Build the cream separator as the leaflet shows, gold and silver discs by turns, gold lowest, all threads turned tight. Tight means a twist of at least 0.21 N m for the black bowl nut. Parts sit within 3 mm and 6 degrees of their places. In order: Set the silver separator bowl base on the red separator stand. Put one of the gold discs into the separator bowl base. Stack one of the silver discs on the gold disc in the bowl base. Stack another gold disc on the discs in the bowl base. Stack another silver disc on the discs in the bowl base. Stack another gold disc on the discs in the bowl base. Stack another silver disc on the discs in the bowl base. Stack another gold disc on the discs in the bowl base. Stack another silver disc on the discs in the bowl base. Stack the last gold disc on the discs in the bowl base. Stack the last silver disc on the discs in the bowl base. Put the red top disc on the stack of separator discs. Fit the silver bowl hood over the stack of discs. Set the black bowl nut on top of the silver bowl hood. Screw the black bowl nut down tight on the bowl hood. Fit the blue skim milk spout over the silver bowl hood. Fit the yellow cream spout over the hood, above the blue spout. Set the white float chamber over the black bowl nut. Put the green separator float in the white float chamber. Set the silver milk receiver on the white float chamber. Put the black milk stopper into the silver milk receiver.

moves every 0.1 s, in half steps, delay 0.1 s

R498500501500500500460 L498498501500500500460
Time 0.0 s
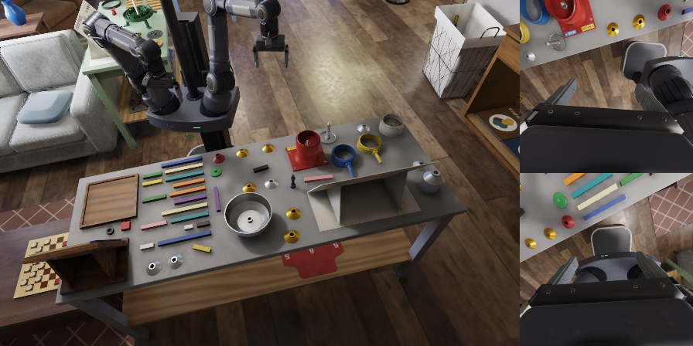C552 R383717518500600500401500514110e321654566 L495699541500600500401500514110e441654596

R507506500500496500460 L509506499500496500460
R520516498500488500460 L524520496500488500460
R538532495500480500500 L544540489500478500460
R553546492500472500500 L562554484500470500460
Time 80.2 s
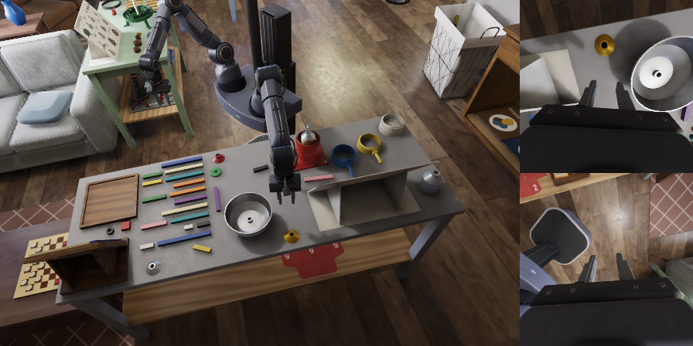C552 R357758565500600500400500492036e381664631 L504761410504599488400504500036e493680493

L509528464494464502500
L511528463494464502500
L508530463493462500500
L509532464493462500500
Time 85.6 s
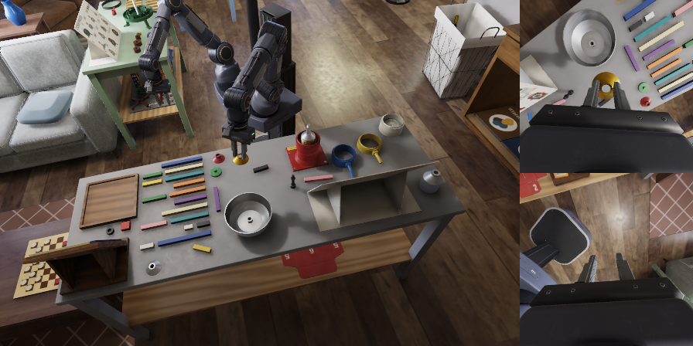C552 R357758565500600500400500492036e381664631 L462726443491598480409500542026e498657525

hold
L501498502500500500500
hold
hold
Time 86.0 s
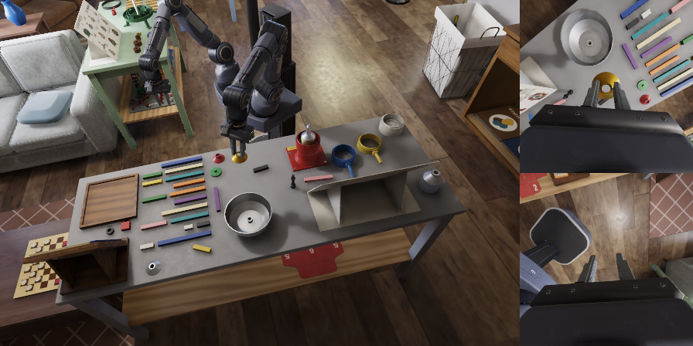C552 R357758565500600500400500492036e381664631 L461726443491598481410500544026e499657525

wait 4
L501500502
hold
hold
hold
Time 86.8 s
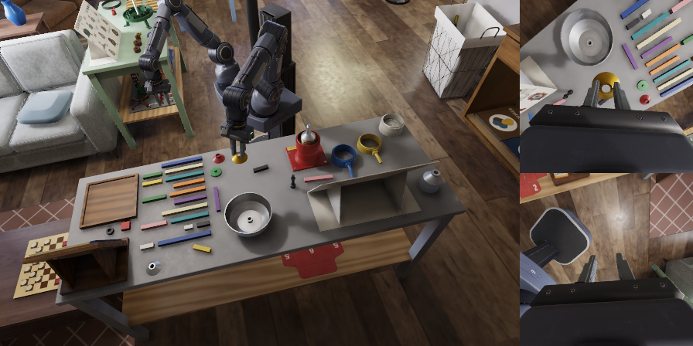C552 R357758565500600500400500492036e381664631 L461726443491598481410500544026e498657525

B501499502
B503497508
B506493517
B510489526
B514485535
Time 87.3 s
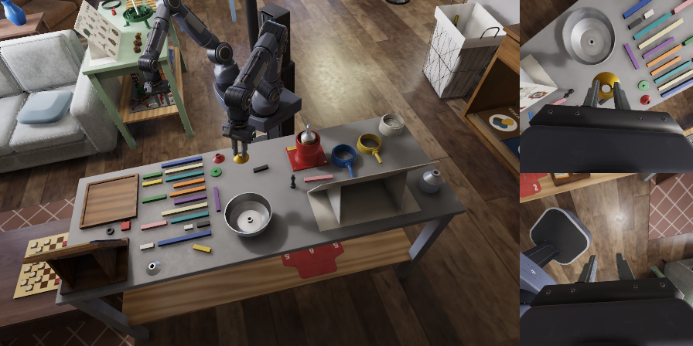C552 R357758562500600500401500489036e379664629 L463726443492598481409500542026e498657526

B517482544
B520479552
B523476559
B526473566
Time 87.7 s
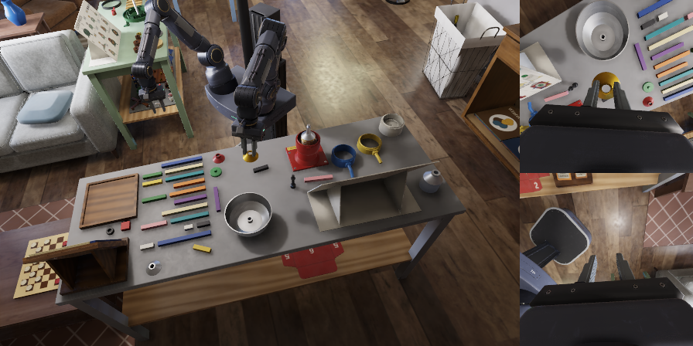C552 R353758550500600500403500477036e367664619 L473726444494598480405500530025e498657531

B528472571
B530471574
B532468580
L500498503 B533467582
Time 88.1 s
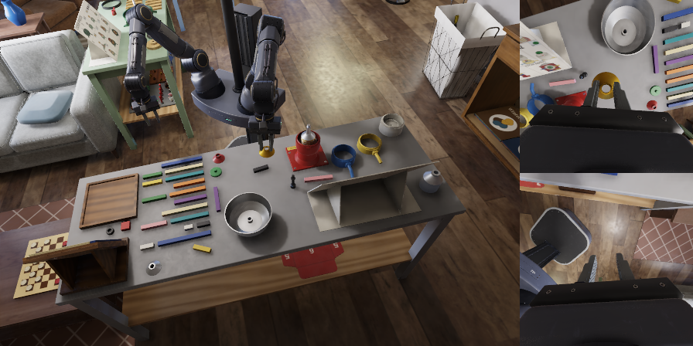C552 R350758528500600500409500458036e350664598 L490726450498598479401500510025e496657539

B533467583
B534467584
B534467584
B533468581
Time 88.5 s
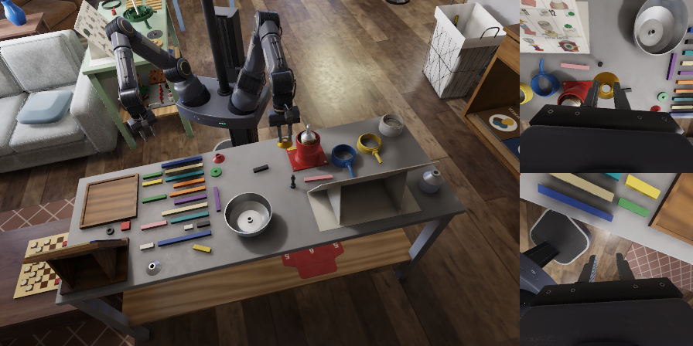C552 R353758502500600500423500437036e336664570 L508726460503598479401500485025e492657549

B533468582
B531470577
B529471572
B526473566
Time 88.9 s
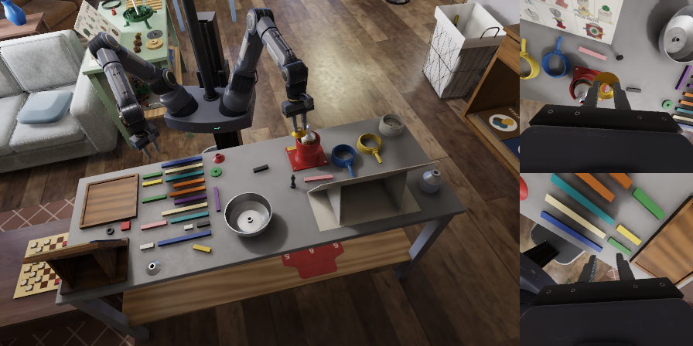C552 R362758478500600500440500420036e329664540 L522726474508598481407500463025e486657556

B524476561
B521479553
B518481547
B514485537
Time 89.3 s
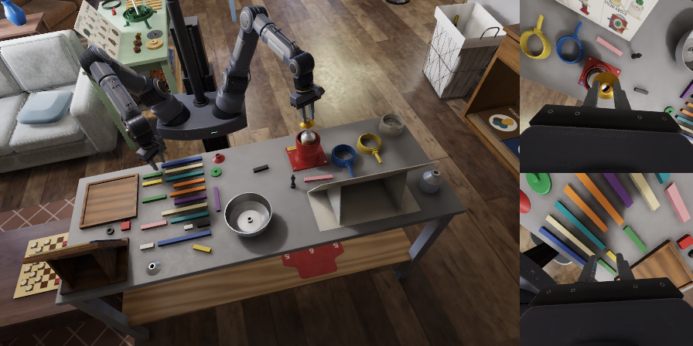C552 R372758461500600500455500411036e329664516 L530726486512598483416500446025e480657561

B511488529
B508491520
B504496510
hold
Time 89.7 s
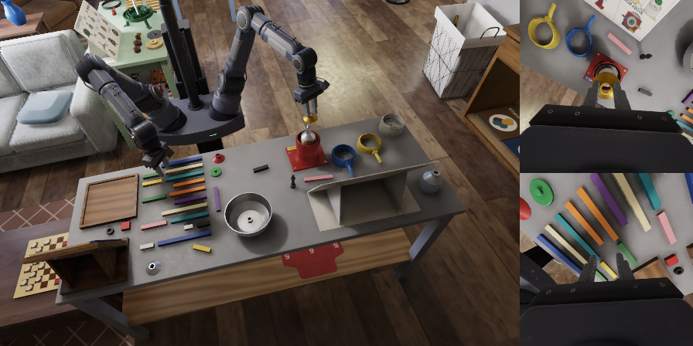C552 R379758454500600500463500407036e330664505 L533726493513598484421500439025e477657563

hold
hold
hold
hold
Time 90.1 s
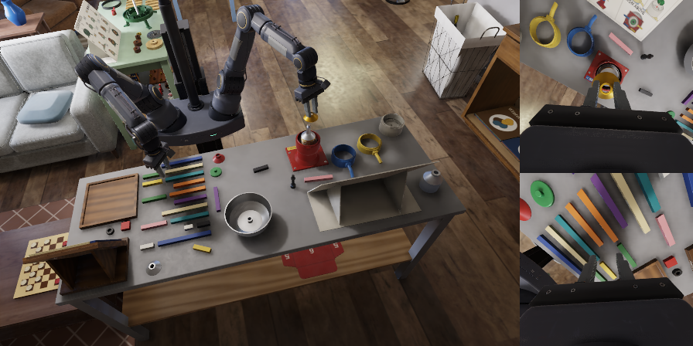C552 R379758453500600500464500407036e330664504 L534726493513598484421500439025e477657563

R497502482496506498500 L493510497500502500500
R497506461494514495500 L488522494
R496512435491522491500 L488526494500502500500
R495516416488528489500 L492524496500502500500
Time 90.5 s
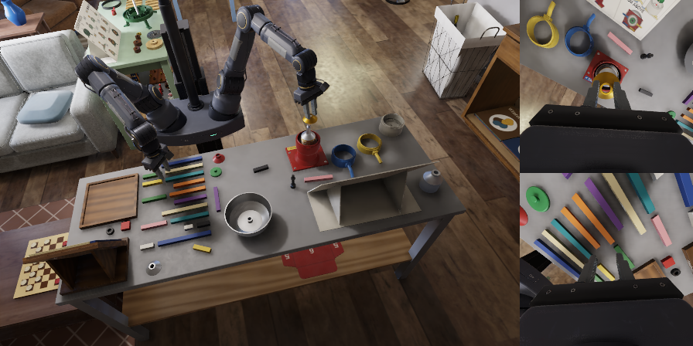C552 R379759449502600498460498409036e330665503 L533728492513598484421500439025e477657562

R494518404485532489500 L496516501
R495518401485534489500
R495518401485534489500
R495518401485534489500
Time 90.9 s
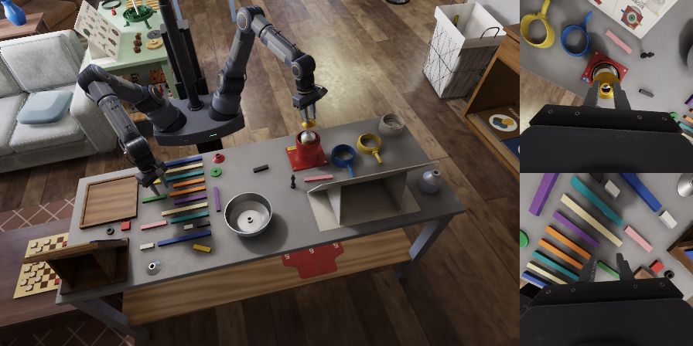C552 R378763430508599487440494420036e333670495 L532732492513598484420500440025e477657562

R495518399485534489500
R493518400484534487500
R493516400482534488500
R493516400483534490500
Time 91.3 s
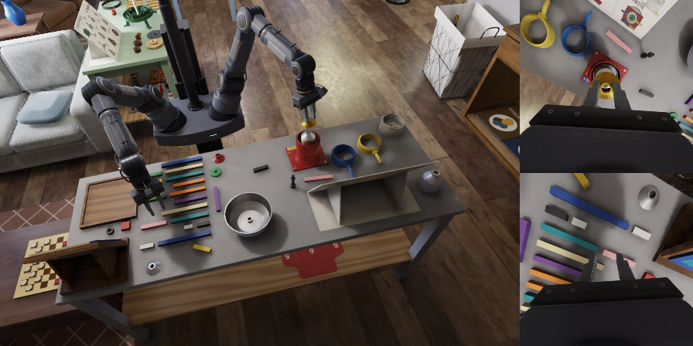C552 R377767408511596475422493438036e336678486 L532732492513598484420500440025e477657562

R493516400485534489500
R493516400484534487500
R491518399482534488500
R492520401483534490500
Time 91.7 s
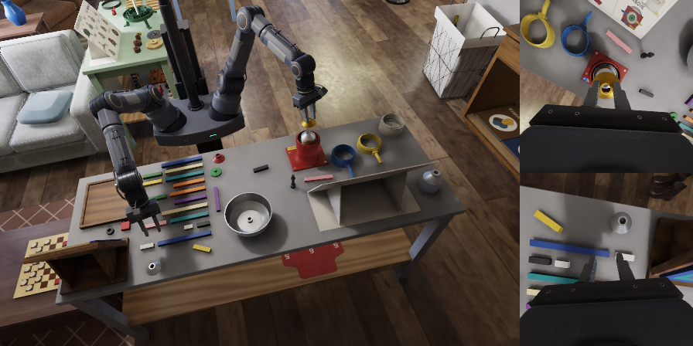C552 R375771387511592462408494460036e342689477 L532732492513598484420500440025e477657562

R493526402485532489500
R494530411485530489500
R492536440490520492500
R497534471495510496500
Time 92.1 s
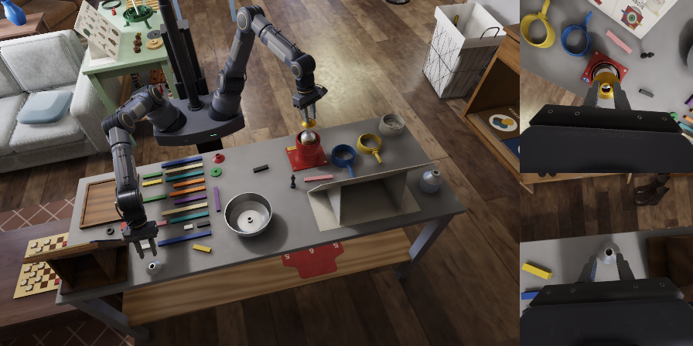C552 R374776366507586450401499483036e349705469 L532732492513598484420500440025e477657562

R498520490496504498500
R499504498497502500500
hold
hold
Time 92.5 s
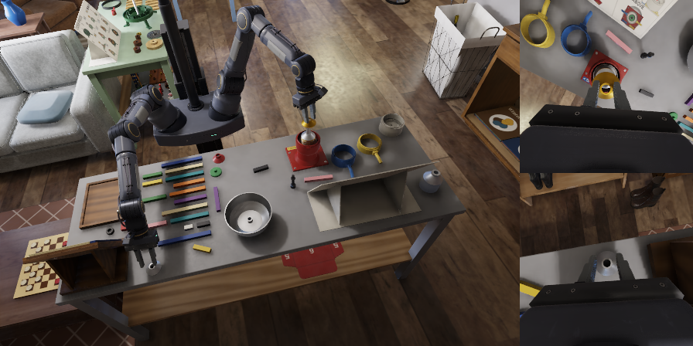C552 R373781362506585447401500488036e351712467 L532732492513598484420500440025e477657562

R501512502 L498516501
R500526503 L498532501501500502500
R500532503 L500536503
R500526503 L500530503
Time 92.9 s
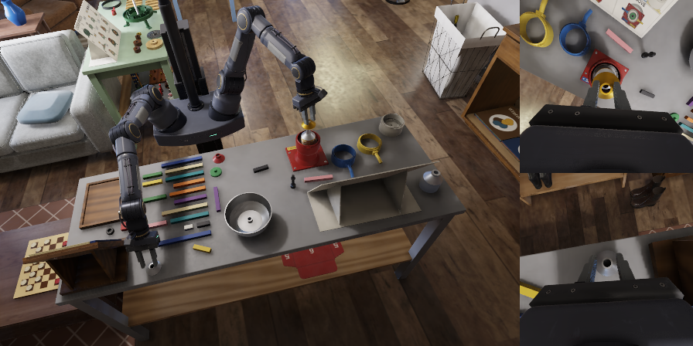C552 R373784362506585447401500488036e351714466 L532736492512598484420500440025e478658561

R500514503 L500530503
R497504502 L498532501
L498538501
L498540501
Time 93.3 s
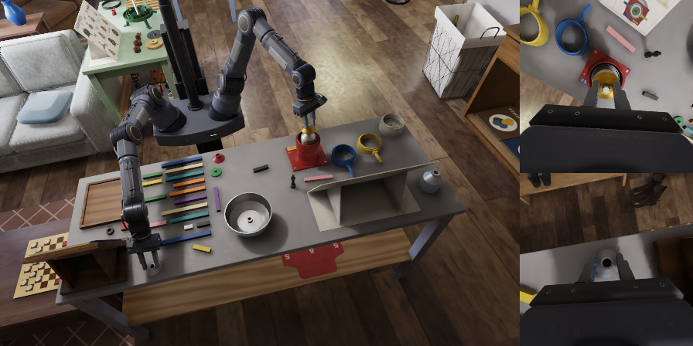C552 R373788362506585447401500488036e351715466 L532743492512598484420500440025e479658559

L498534501
L500524503
hold
hold
